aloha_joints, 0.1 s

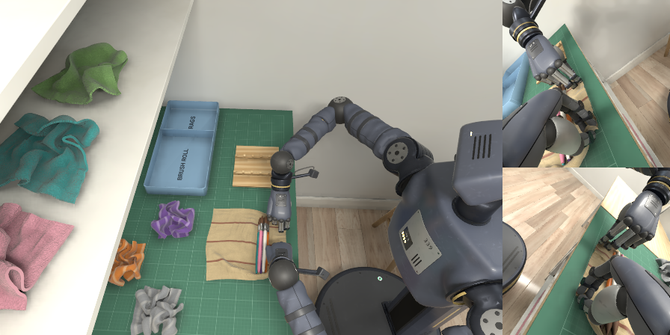R joints 39 72 -50 119 99 -59 -45, 400 -229 795, 0 2 -100, 17 98 2, 0, tips 16 43 121, 23 57 124, 6 57 123, -10 41 57, -21 41 51. L joints 63 19 -72 99 83 -67 -28, 427 -80 811, 0 -3 -100, 17 99 -3, 2, tips 15 -39 124, 24 -56 125, 6 -56 125, -10 -41 64, -21 -39 58. Torso joints 587. Base. Camera 581 355 1840, -8 -62 -78, -99 12 0
[1.099, 0.331, -1.256, 1.732, 1.446, -1.167, -0.484, 0.02, 0.015, -0.039, 0.124, 0.024, -0.056, 0.125, 0.006, -0.056, 0.125, -0.010, -0.041, 0.064, -0.021, -0.039, 0.058, 0.675, 1.250, -0.876, 2.080, 1.722, -1.035, -0.790, 0.00, 0.016, 0.043, 0.121, 0.023, 0.057, 0.124, 0.006, 0.057, 0.123, -0.010, 0.041, 0.057, -0.021, 0.041, 0.051, 0.587, 0.000, 0.000, 0.000]

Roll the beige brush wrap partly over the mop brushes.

[1.099, 0.331, -1.256, 1.732, 1.446, -1.167, -0.484, 0.02, 0.015, -0.039, 0.124, 0.024, -0.055, 0.125, 0.006, -0.056, 0.125, -0.010, -0.041, 0.064, -0.021, -0.040, 0.058, 0.674, 1.250, -0.876, 2.080, 1.722, -1.035, -0.791, 0.03, 0.015, 0.040, 0.123, 0.023, 0.057, 0.125, 0.006, 0.058, 0.124, -0.010, 0.043, 0.056, -0.021, 0.042, 0.052, 0.587, 0.000, 0.000, 0.000]
